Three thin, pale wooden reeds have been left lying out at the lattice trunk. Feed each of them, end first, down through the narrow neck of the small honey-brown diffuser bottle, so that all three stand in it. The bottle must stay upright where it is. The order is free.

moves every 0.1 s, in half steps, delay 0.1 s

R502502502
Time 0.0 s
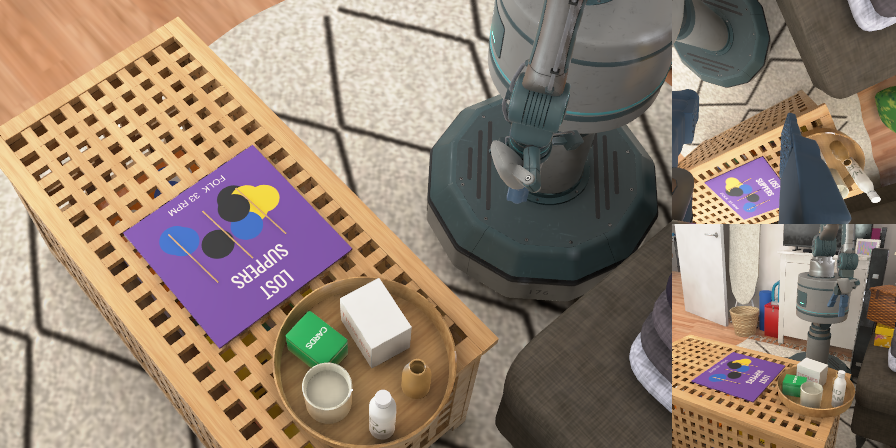C561 R558864463500600501491501400090e570713498

R479506507500504500500
R444516515500510500500
R417524519500516500500
R406526522500518502500
R402526523500518502500
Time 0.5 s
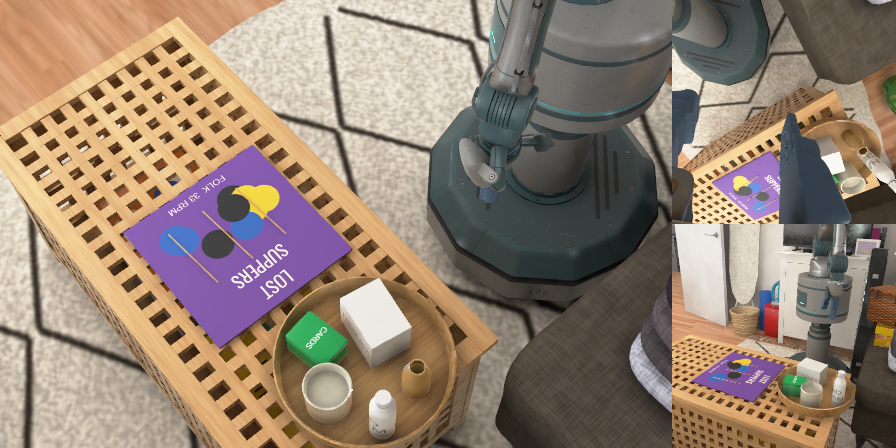C561 R545868466501600501482501402090e562716498

R402524525500518502487
R402526525500518502500
R402526525500518502467
R402526523500520502500
R402524523500520502468
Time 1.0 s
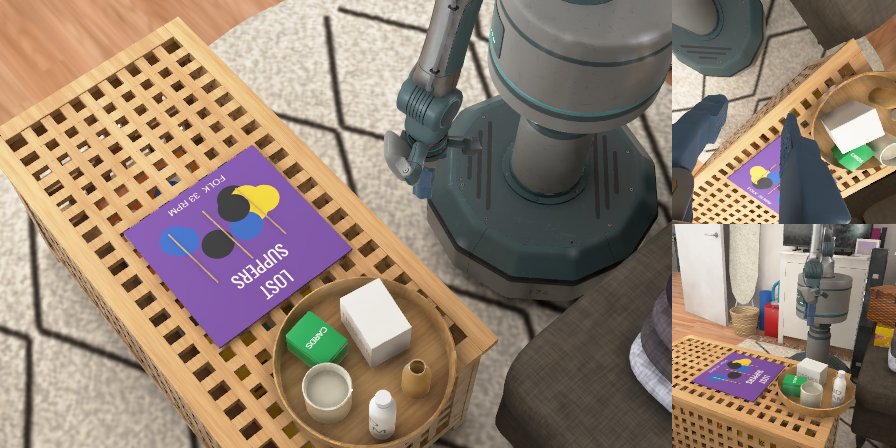C561 R518875473501600500465501406057e544723501

R402524523500518502500
R402526523499518504472
R404526526502518502500
R402526523502518502486
R402526523500518502500
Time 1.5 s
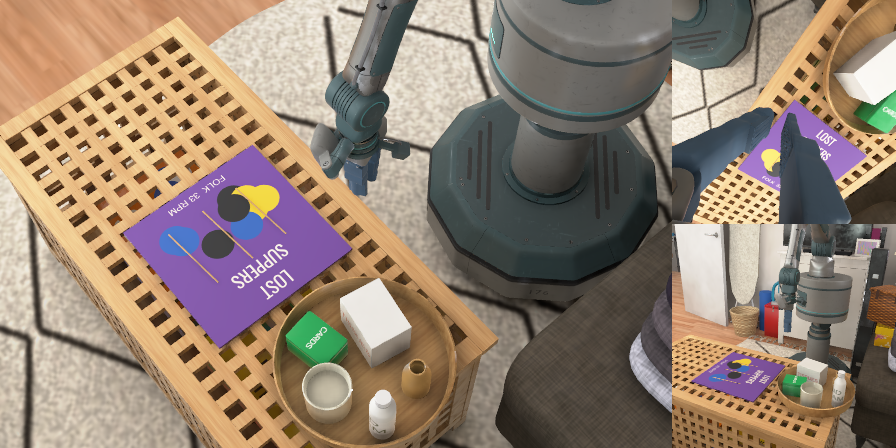C561 R491882479501600500449501414010e527733507

R404526524500518502495
R404528524499520504500
R404530524499520504500
R406536524500518502500
R408540522500518502500
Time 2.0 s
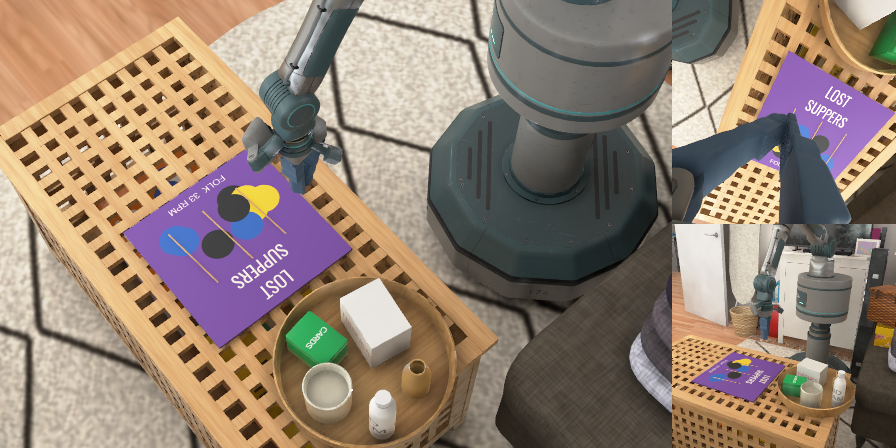C561 R464890485501600500435501424000e513747513

R413550521500518502500
R419560520500518502500
R435566516500512502500
R456568510
R477560505
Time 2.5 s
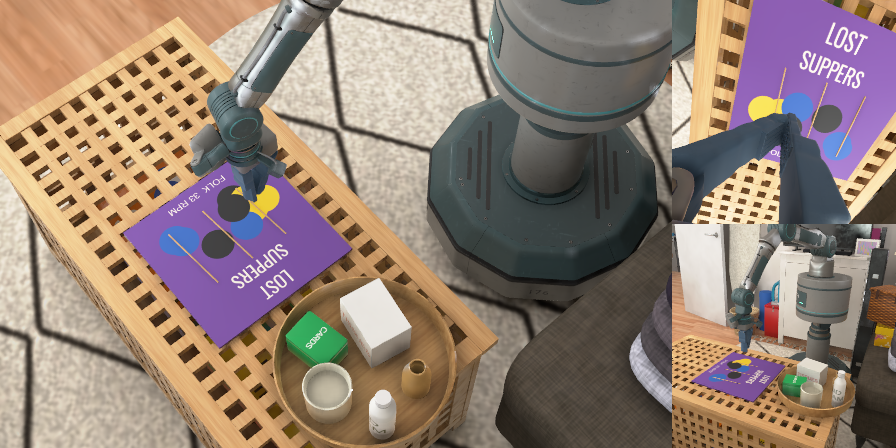C561 R442907490501600500425501434000e501774518

R492550501499500504500
R498532500
hold
R502502500
hold
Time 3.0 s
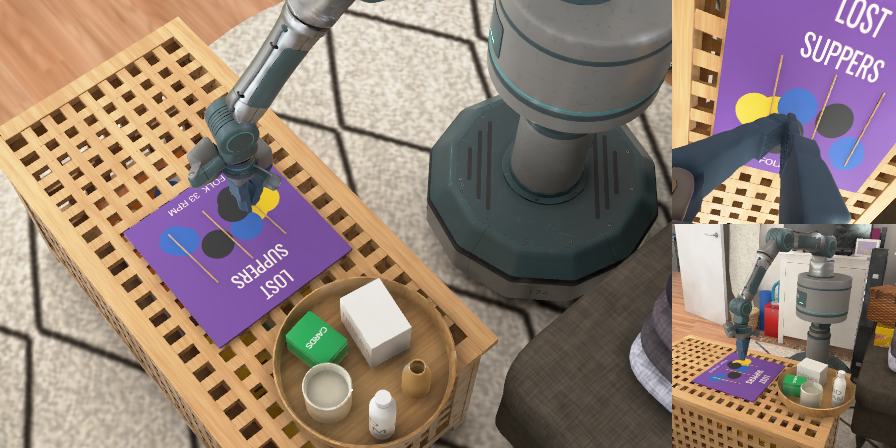C561 R440914491500600500425500434000e500781518

hold
hold
R510520503
R517536508
R515538508
R506526503
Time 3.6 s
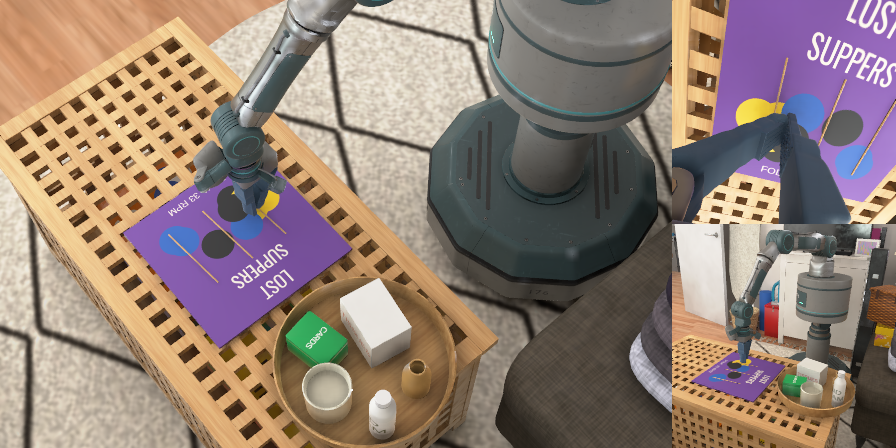C561 R443919492500600500425500434000e500783518

R502520500
R500516500
hold
hold
hold
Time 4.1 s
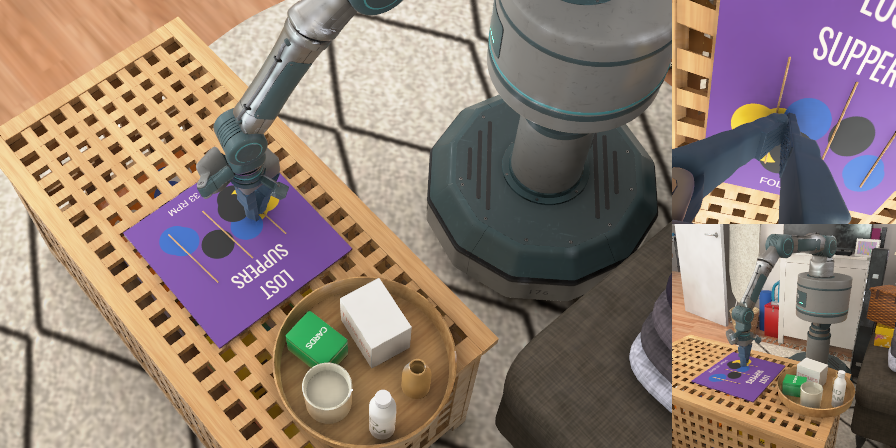C561 R443923492500600500425500434000e500787518

hold
R502504500
R502506500
hold
hold
R511504509
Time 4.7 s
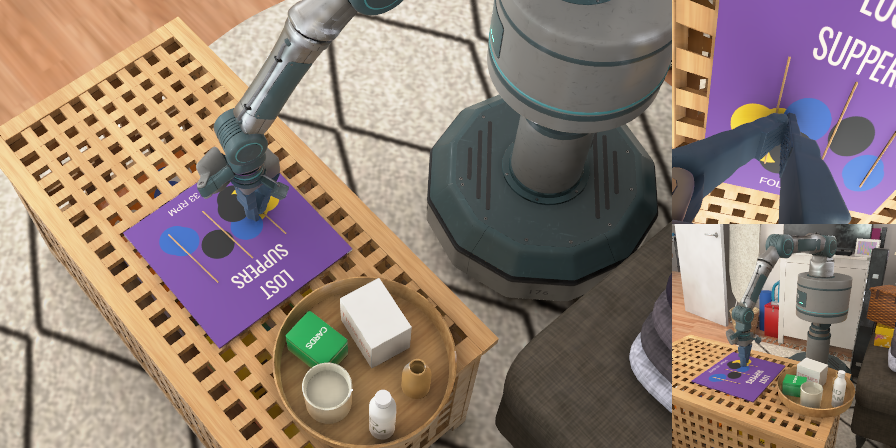C561 R443924492500600500425500434000e499788518

R520504517
R527506522
R527506522
R524506519
R520506517
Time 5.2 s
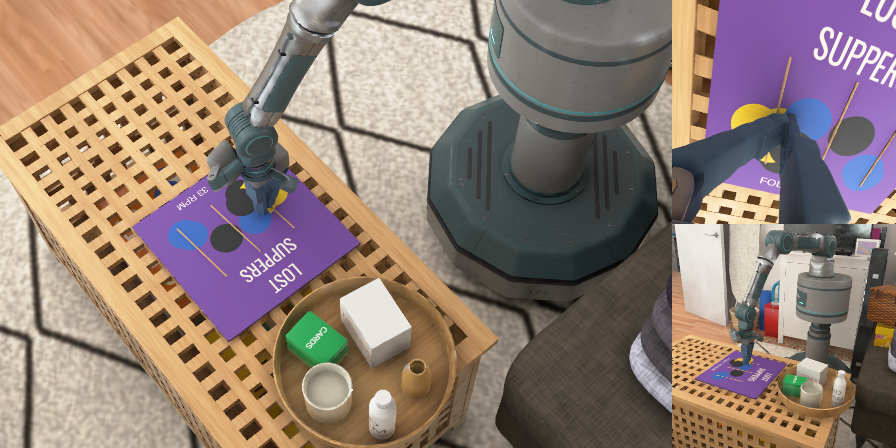C561 R447924495499600500425499434000e499783518

R515506512
hold
hold
R505502505
R507498507
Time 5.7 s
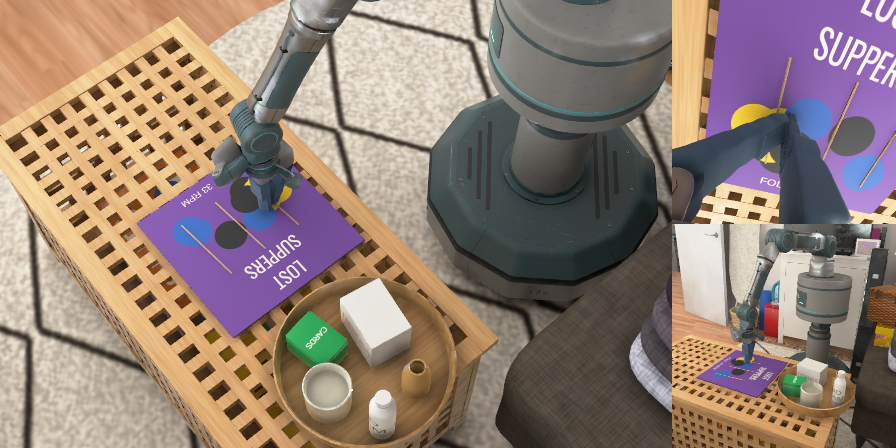C561 R449924497499600500425499434000e499782519

R507498509
R509498511
R514500514500514500500
R518500516500528500500
R522500517500534500500
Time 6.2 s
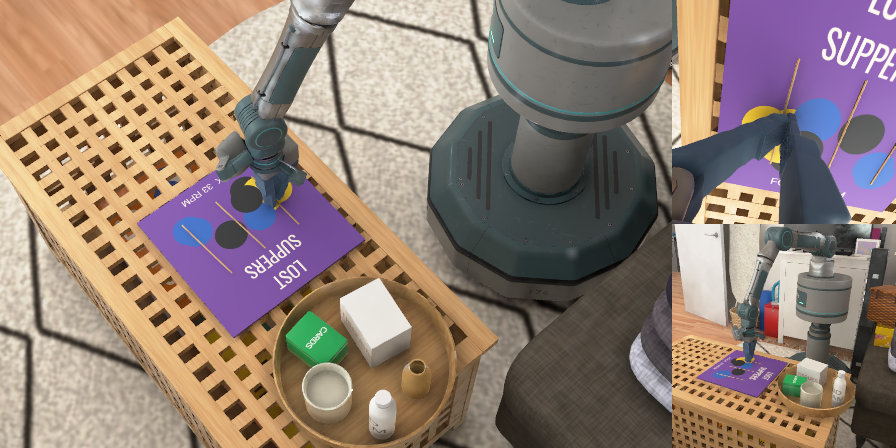C561 R452923499500600500420500440000e499780520

R520500515500536500500
R521500513500536500500
R522500513500534500500
R525500511500534500500
R525500509500536500500
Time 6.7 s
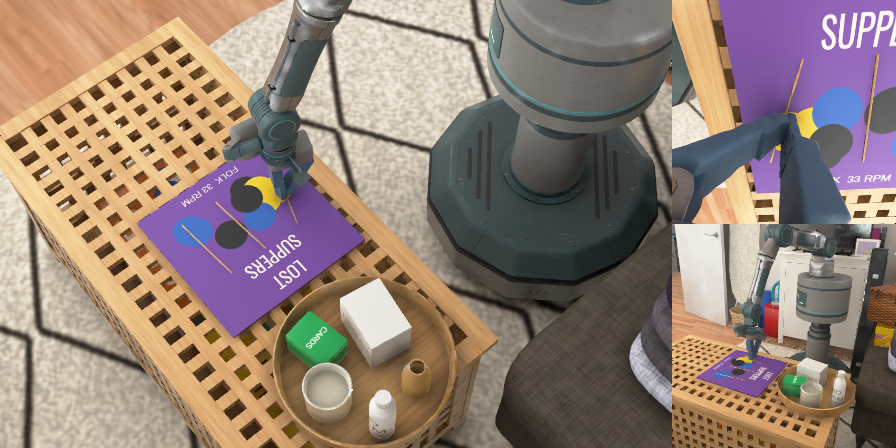C561 R457923503499600500405500469000e499776521

R525502507500536500500
R526502505500534500500
R526500505500534498500
R526500503500534500500
R526502501500534500500
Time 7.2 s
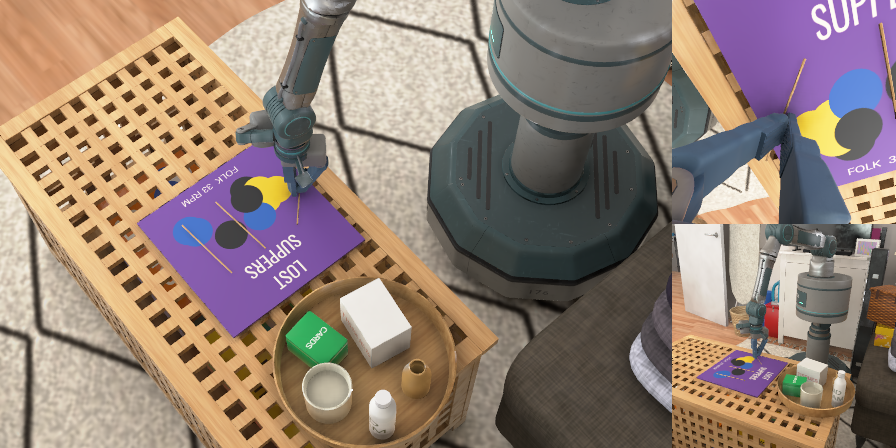C561 R464923505500600500400500503000e500773520

R526500499498534500500
R522500499498532500500
R518500498500526500500
R510502499500514500500
hold
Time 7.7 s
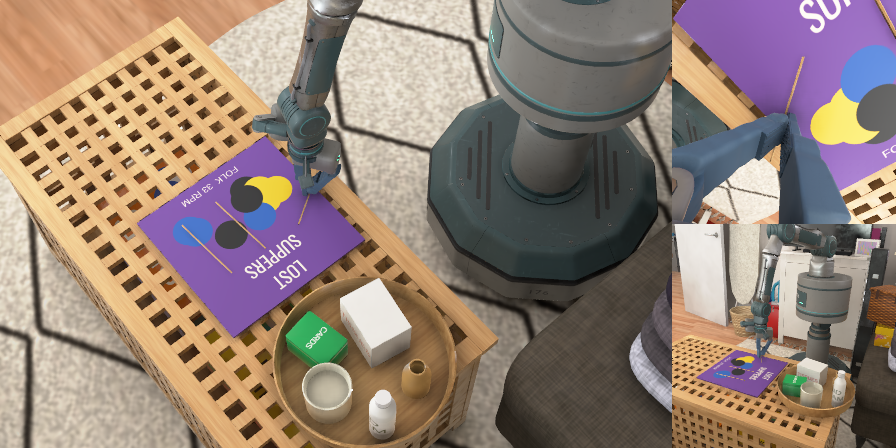C561 R470923504499600500405499530000e501771519

hold
R502500500
hold
hold
hold
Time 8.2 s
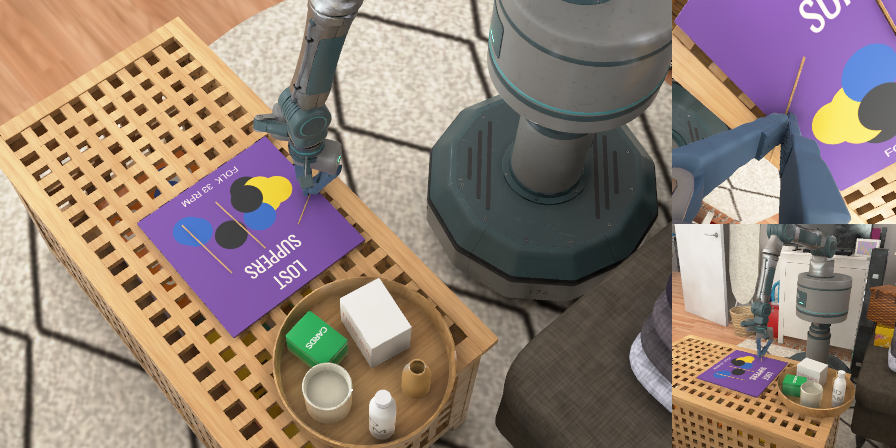C561 R470923504500600500405500531000e501771518

R502490502490500497500
R501480504479500493500
R499474508471498490500
R497472506467496490500
R497472506465496491500
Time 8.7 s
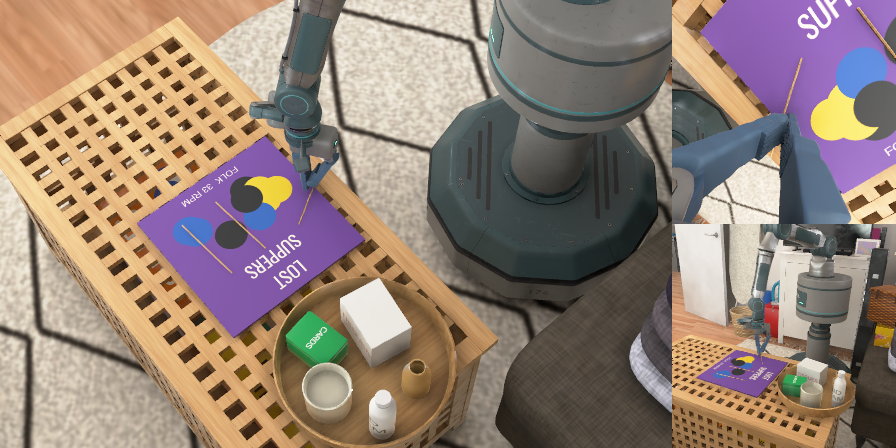C561 R470919505505599484405510529000e499768525

R499474508463496493510
R501478510462494495507
R502480512462494497512
R504482513462494499500
R504486515461494503508
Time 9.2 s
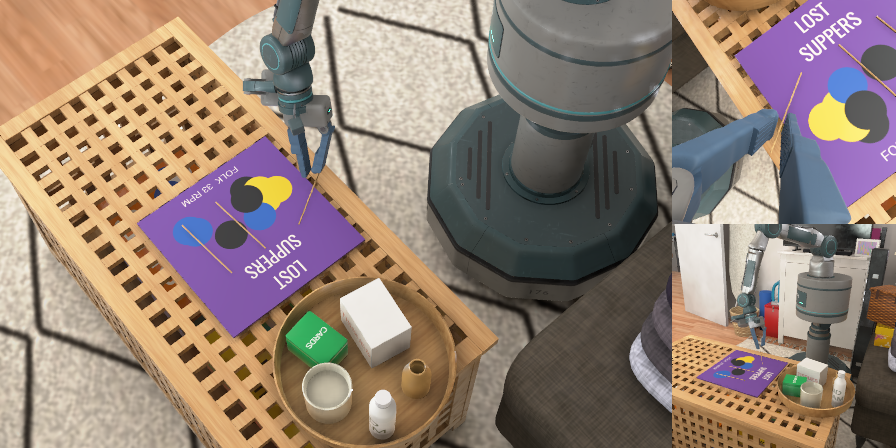C561 R470912507512587453405523519008e495767542

R504492517463496507500
R504494517462498509500
R506498515464500513500
R506504515466504516500
R508508513466506516500
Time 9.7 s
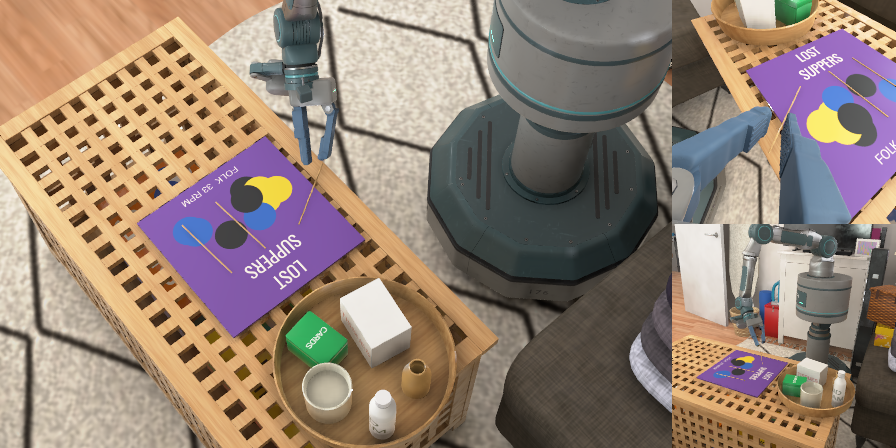C561 R471910511506567426402519509018e491775558

R506510513467508518503
R505512511469512520500
R505516509469516518500
R505518507471518518500
R505518507472518516500
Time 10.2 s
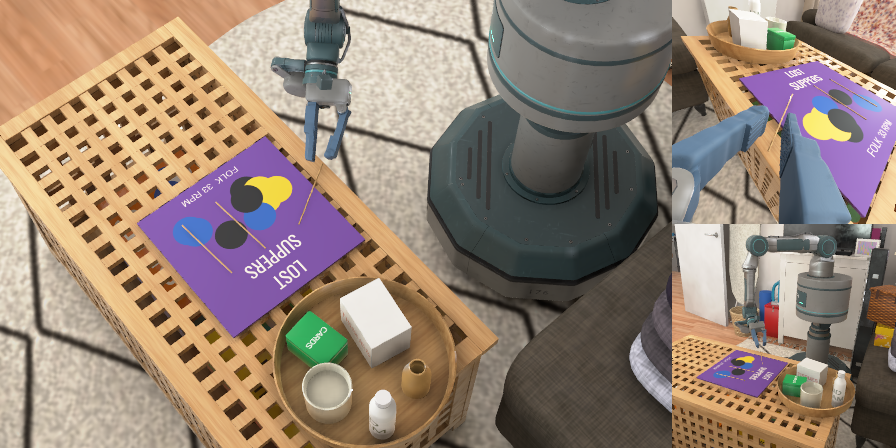C561 R472913514488542410402507516021e491791570

R503520504472518516500
R502520502474518515500
R502512500483512510500
R502504500494506503500
hold
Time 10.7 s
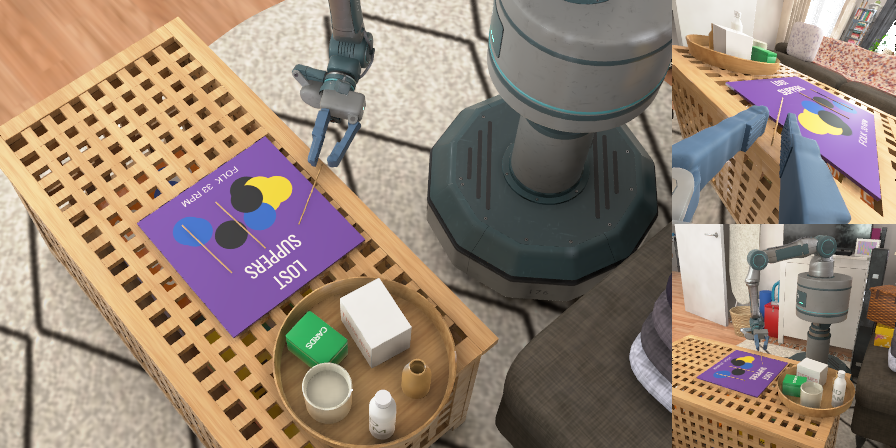C561 R472917515472521406404500529021e493810575

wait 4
R502502498
hold
hold
R500502500
hold
R501508492
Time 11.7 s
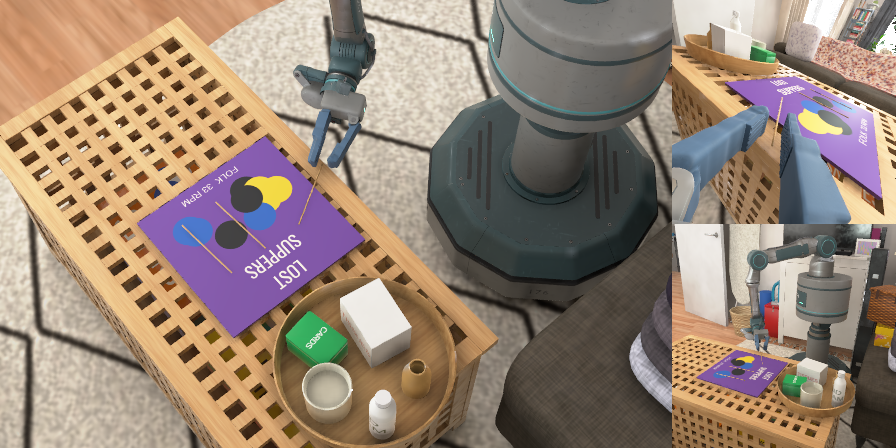C561 R472917514471521407404500529021e493810575

R503520476500502500500
R504526472500504500500
R502522484
R501512496
R500510498
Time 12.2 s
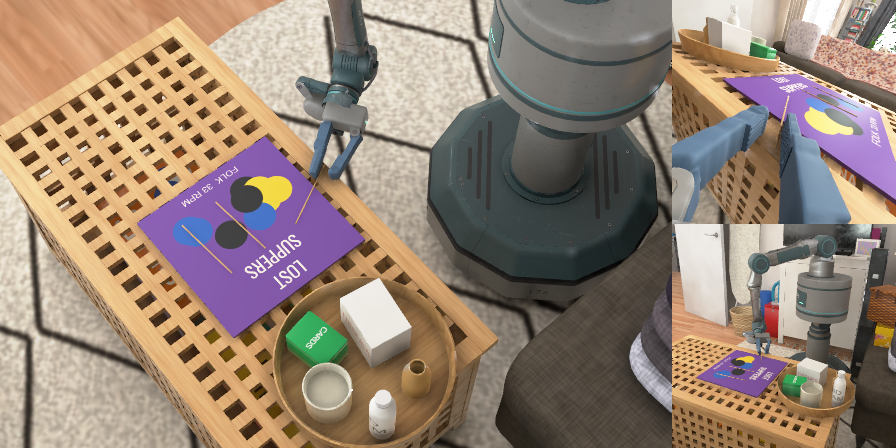C561 R473921510470520407405500531021e493814571

R500510498502500502479
R500510498502500502500
hold
hold
hold
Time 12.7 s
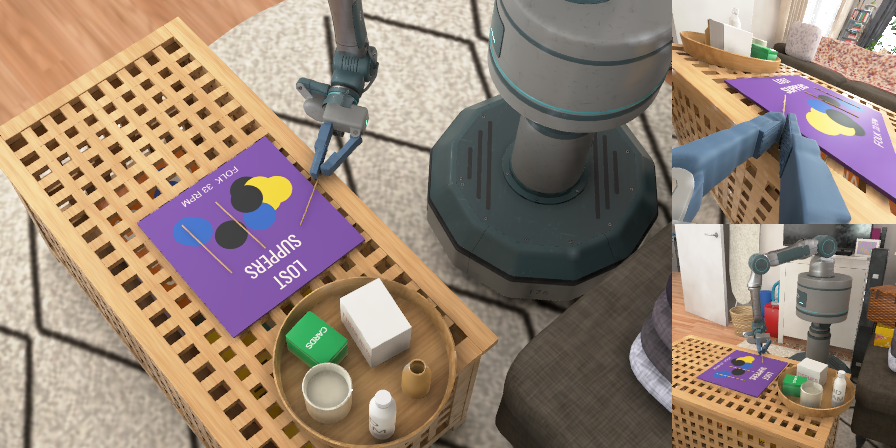C561 R473921510471520406405500530001e494815571

hold
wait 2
R494474501510498499500
R490440501516494500500
R493410495520486501500
R496404485524480501500
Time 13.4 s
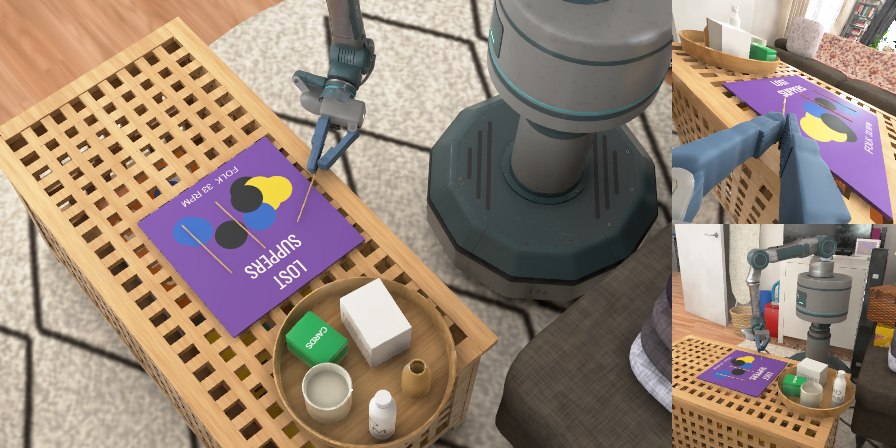C561 R472915510472525407404498529001e492805570

R502404472528480502500
R509408459528480500500
R517416444528480500500
R523426434530480500500
R528436425530480500500
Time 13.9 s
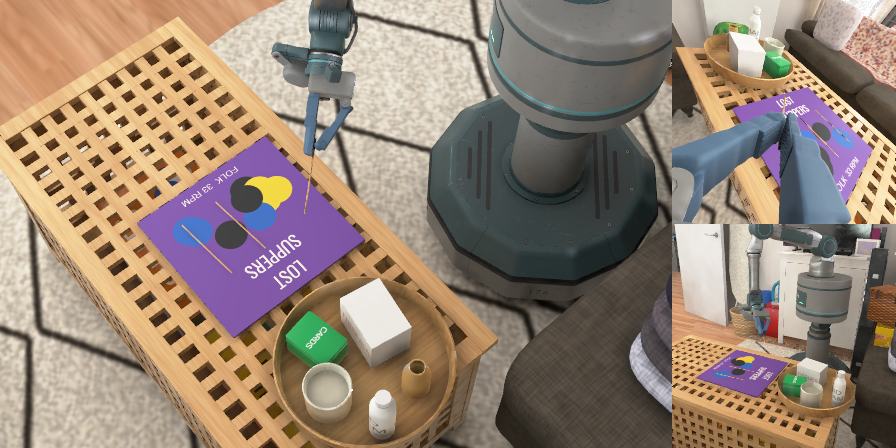C561 R473890501487548413401493511001e493766558

R531444419530482500500
R533450416530484500500
R535454416530484502500
R535458414530484502500
R535458414530484502500
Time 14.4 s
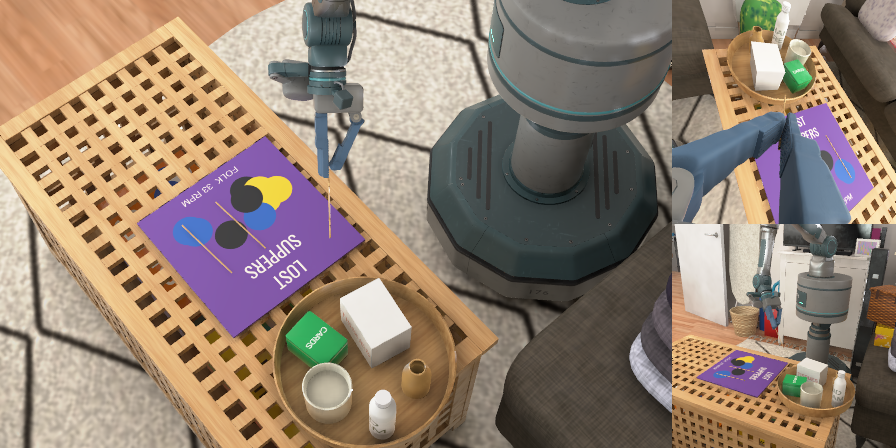C561 R481875479500571430401491492001e508739533

R537460414530486502500
R539462414528488504500
R539464414528488504500
R541466415528488504500
R541468415526488505500
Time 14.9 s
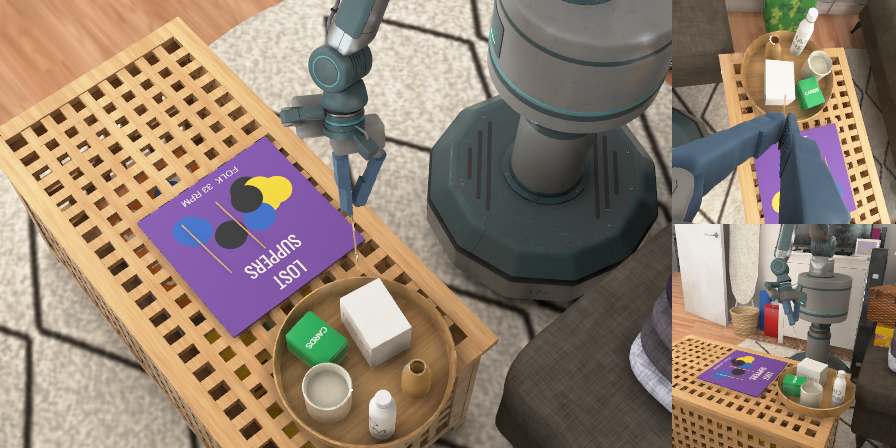C561 R491864455505588453403493476001e528727514

R543468415526488505500
R545470415526488505500
R545472415528490506500
R545476415527490508500
R545478415525488507500
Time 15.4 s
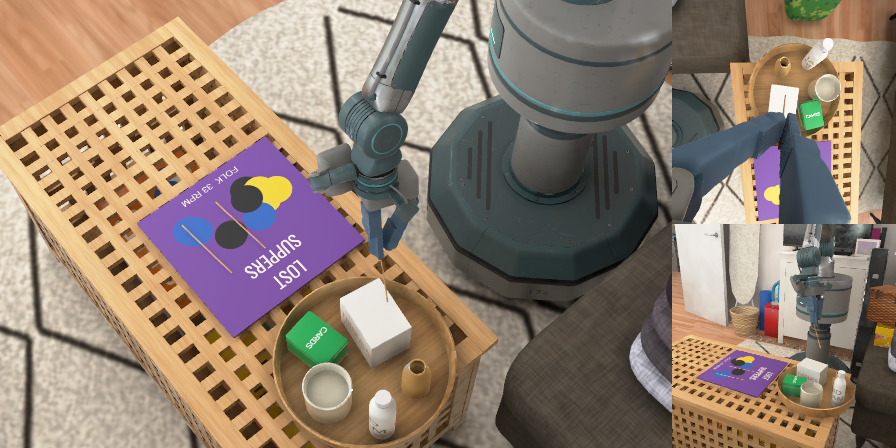C561 R502855431504597478407496464001e542727499

R547492415525488507500
R547508419523488507500
R537540436521488507500
R524564457517490506500
R511570479
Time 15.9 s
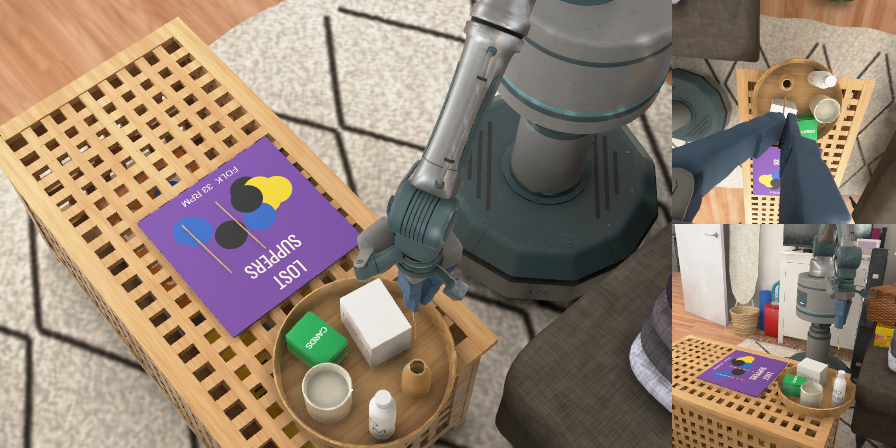C561 R514856409498600502412499453001e551742480

R505556495
R502530502498500500500
hold
hold
hold
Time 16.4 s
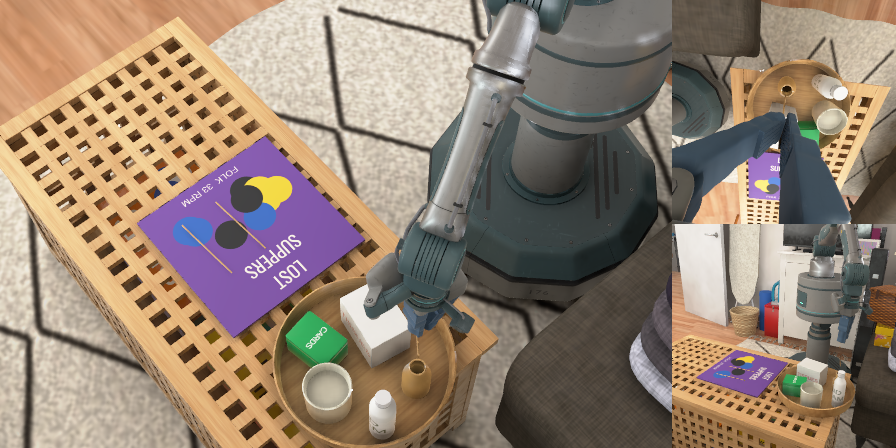C561 R515867406497600505413500451001e551752475

R502502502
R501502504
R503502504
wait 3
R500516498
R501532496
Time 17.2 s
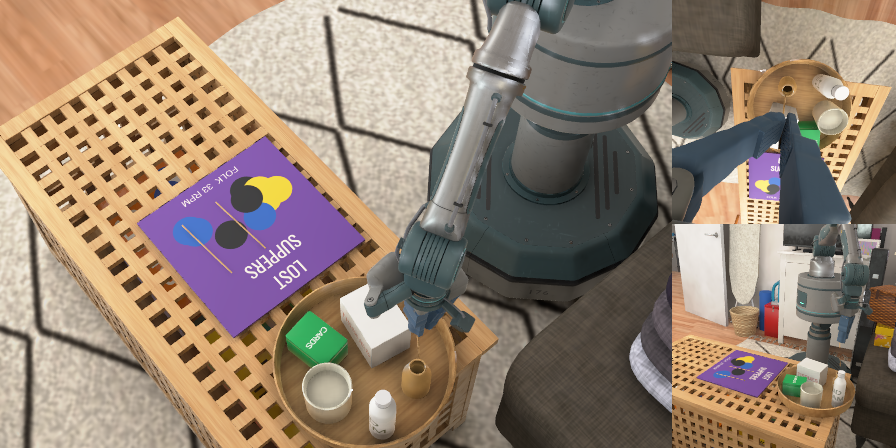C561 R515868407497600505413500451001e551752475

R503544494
R503548492
R505556495
R507560495
R507558493
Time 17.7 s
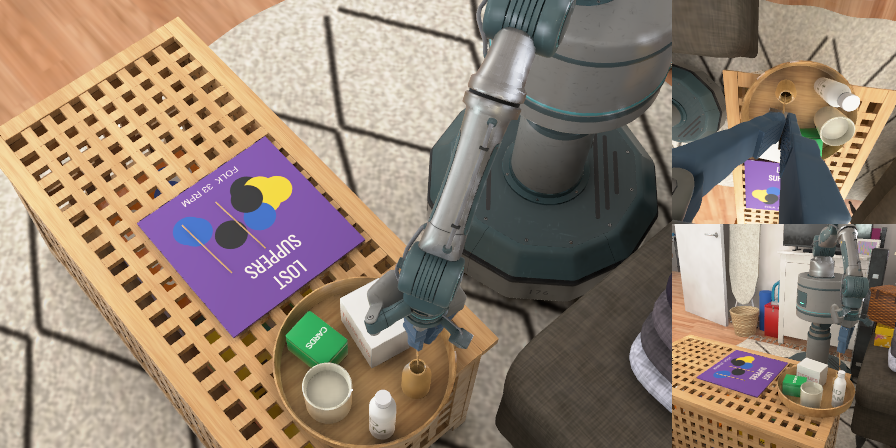C561 R515880405497600506413500451001e550761472

R505554493
R504542497
R504530499
R502520498
R502514498500500502510
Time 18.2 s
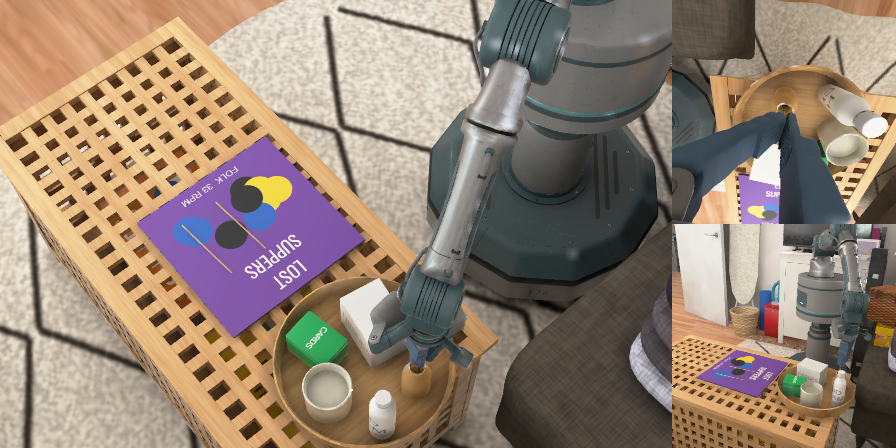C561 R516892403497600506413500451001e550772469

R502506500500500500508
R502502502500500500500
hold
hold
hold
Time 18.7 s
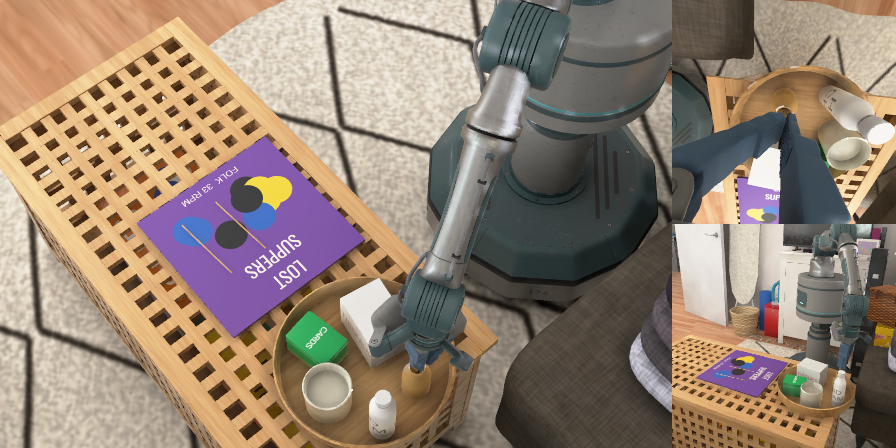C561 R516894403497600506413500451001e550774469

hold
hold
hold
hold
hold
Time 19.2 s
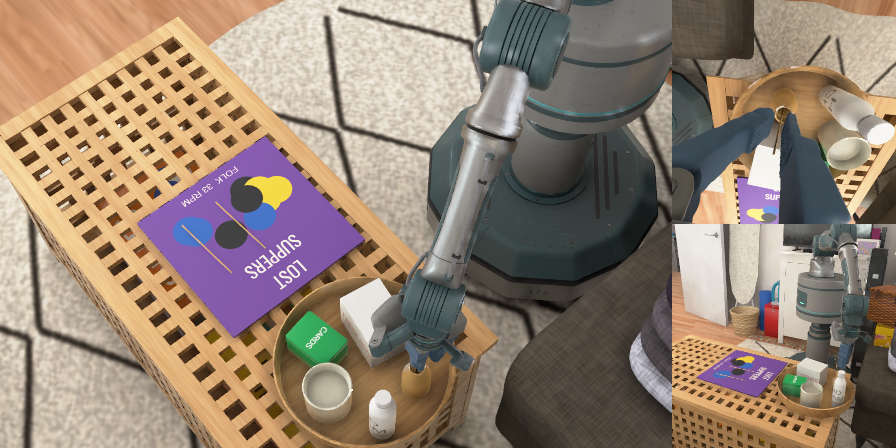C561 R516894403497600506413500451014e550774469

hold
hold
R502498500
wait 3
R502462502
R497426508
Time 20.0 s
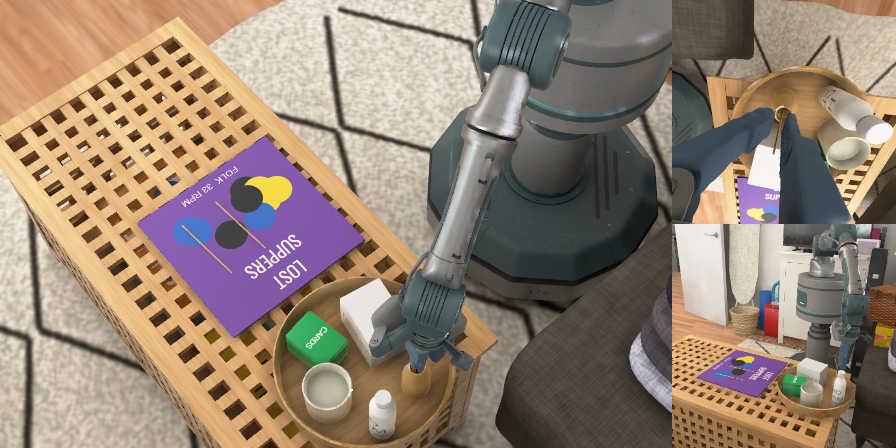C561 R517893403497600506413500451014e550773469

R474422527498498500500
R451450552500496500500
R433482566500494498500
R428508569500492498503
R426522573498492500503
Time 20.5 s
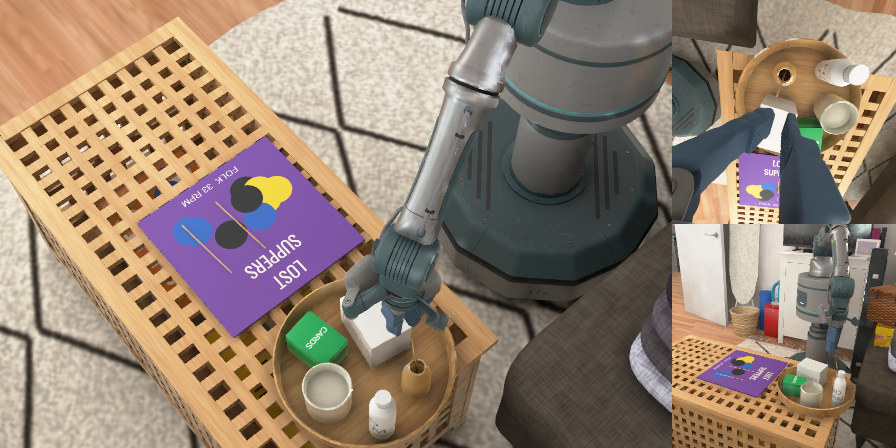C561 R505880414497600505415500448014e545758476

R428524573498494500495
R428524573500494500500
R426526571500492500500
R426528571498492500500
R428528573498494500500
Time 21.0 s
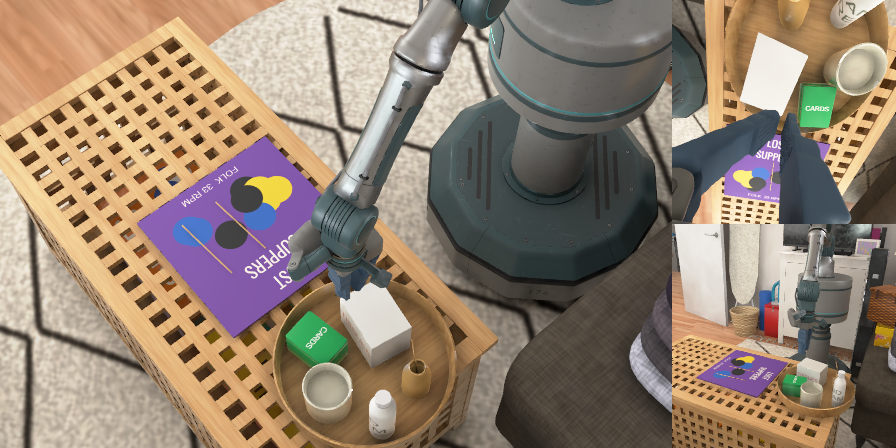C561 R484887433499600503419501442008e532758485

R428526573500494502500
R428524573500494502492
R428524571498492500500
R426526571498492500500
R426526571500494500500
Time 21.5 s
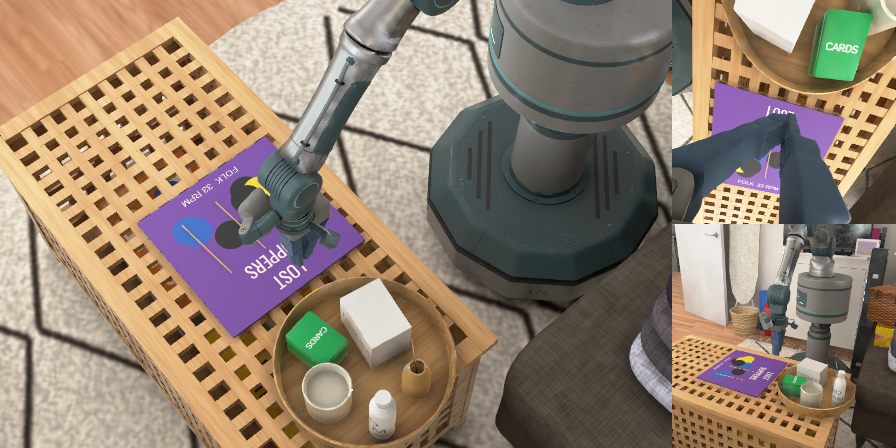C561 R464894453499600501423500436000e518763495

R428526573500494500500
R428526573498492502500
R428530571498492502500
R431540568500494502500
R437550562500494500500
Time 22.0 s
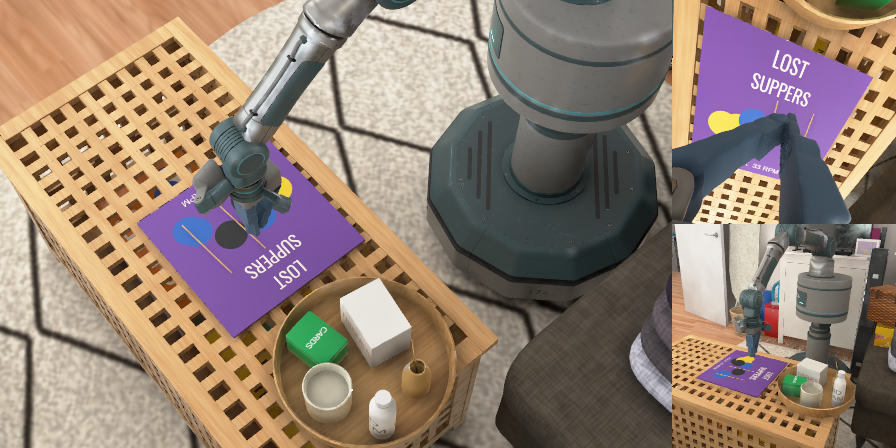C561 R444902472500600500427500431000e506773508

R453558548
R468562532
R484556516
R495544505
R502524502
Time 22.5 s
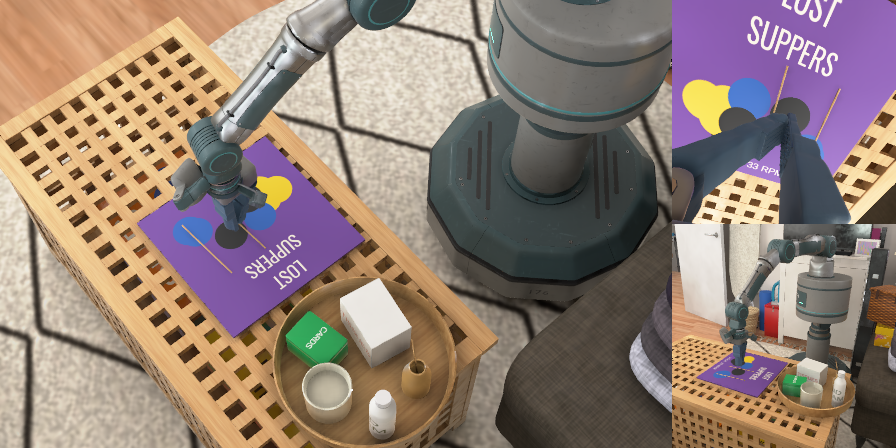C561 R434917482501600500429501430000e501793515

R502508500
hold
hold
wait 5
R503514504
R503524506
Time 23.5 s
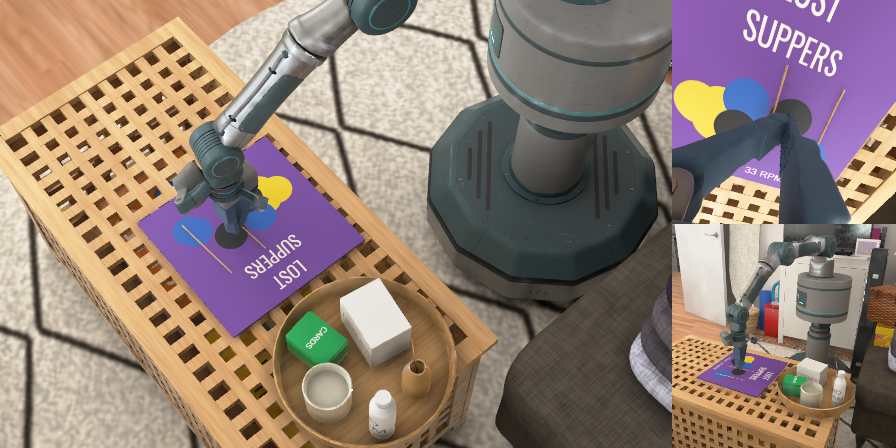C561 R434919482500600500429500430000e501796515

R503524506
R502516502
R502510502
hold
hold
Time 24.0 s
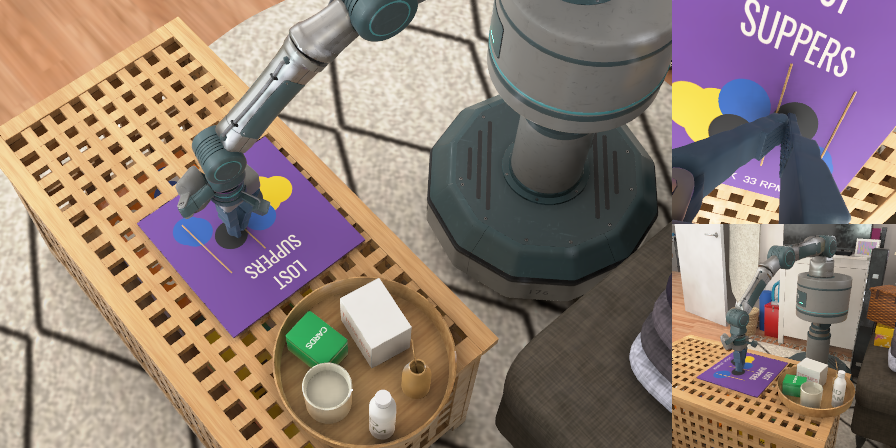C561 R434924483500600500429500430000e501800515

R502500502
R505498505
R511498511
R518498518
R525498525
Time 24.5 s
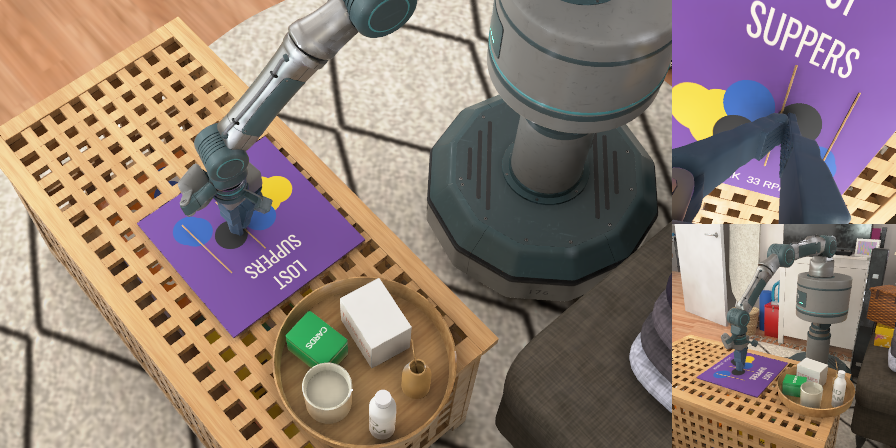C561 R436923484500600500429500430000e501798515

R532498530
R541500540
R545500544500502500500
R539498537500512500500
R531500528500524500500
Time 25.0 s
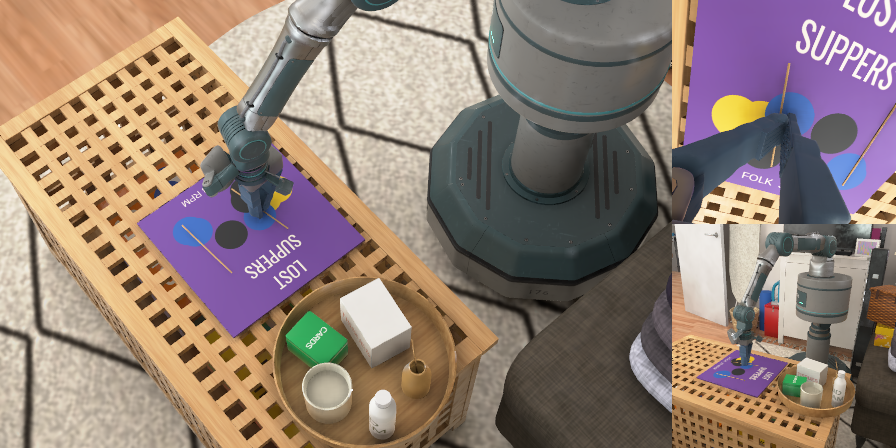C561 R445923494500600500427500431000e499786518

R525500521500532500500
R526502520500536498500
R524500517500536498500
R526500516500536500500
R529500512500536500500
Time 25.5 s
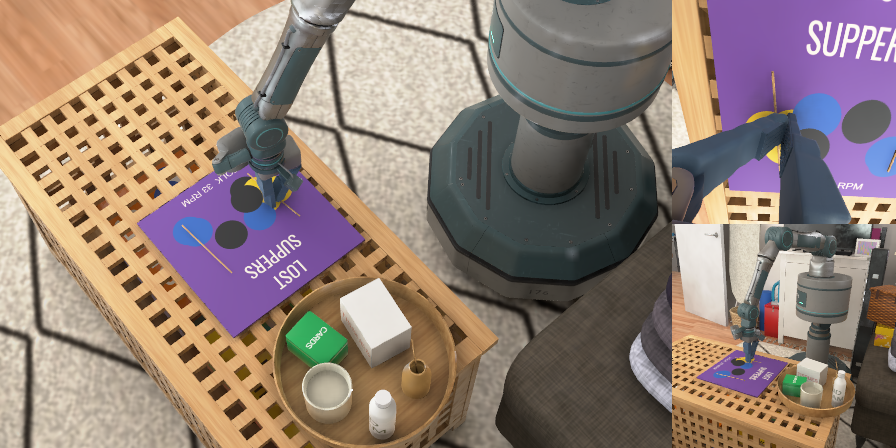C561 R452923499500600500410500457000e499779520

R529500510500536500500
R529500508500536500500
R529500508500536498500
R528500506500536498500
R530500504500536500500
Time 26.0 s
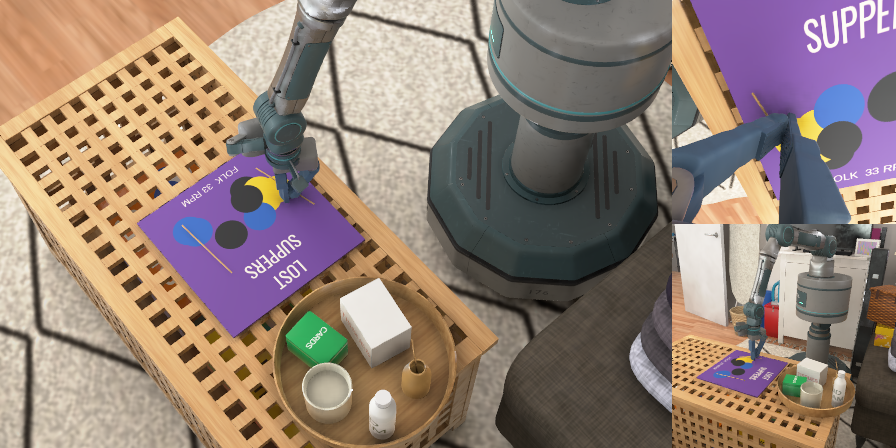C561 R460923501500600500400500490000e500775519

R530500500500536500500
R531502498500536500500
R529502498500534500500
R529500496500534500500
R525500495500530500500
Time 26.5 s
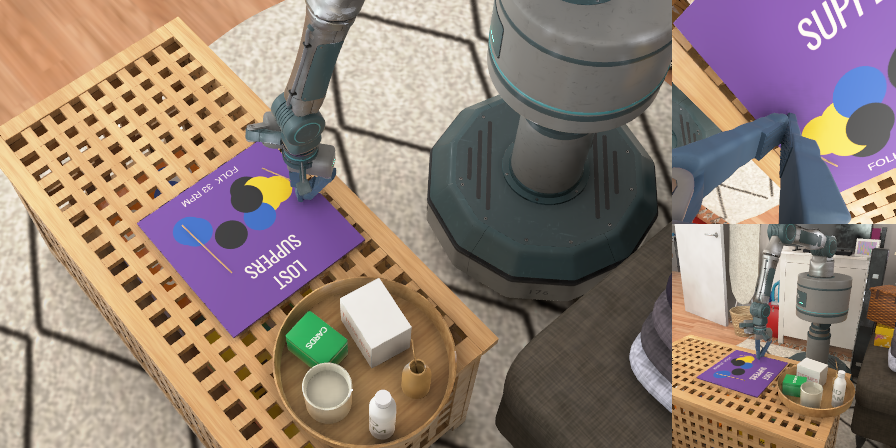C561 R468923501499600500403499524000e502772517

R519500494500522498500
R510500497500512498500
hold
hold
hold
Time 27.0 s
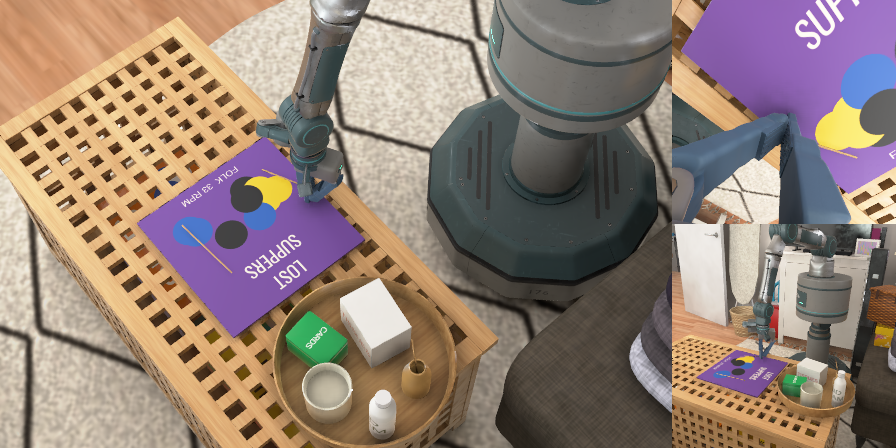C561 R471923500500600500407500538000e503771515

R502494502500502500500
R503486508
R505486527498506502500
R508492543498510500500
R508500549500512500500
R508508545500510500500
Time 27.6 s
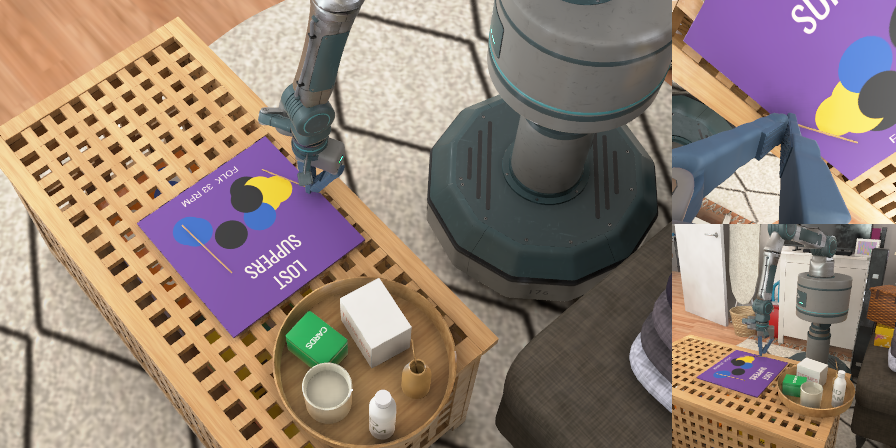C561 R472920505500600500409500542000e502767519

R504516529
R503518510
hold
hold
hold
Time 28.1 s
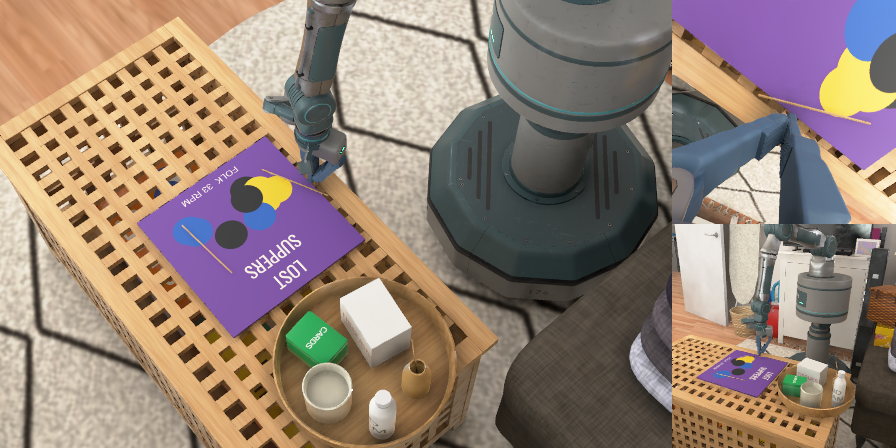C561 R473923511500600500411500546000e500769523

hold
R497502492
R492502483
R489502478500506500500
R489500474500512500500
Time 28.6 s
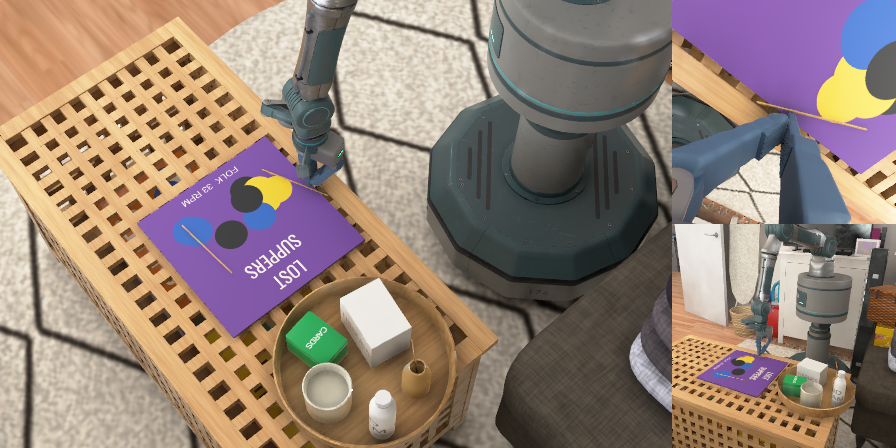C561 R471923509500600500412500547000e500770521

R488500472500514500500
R482500469500514500500
R478502471500516500500
R477500473500516500500
R479500477500514502500
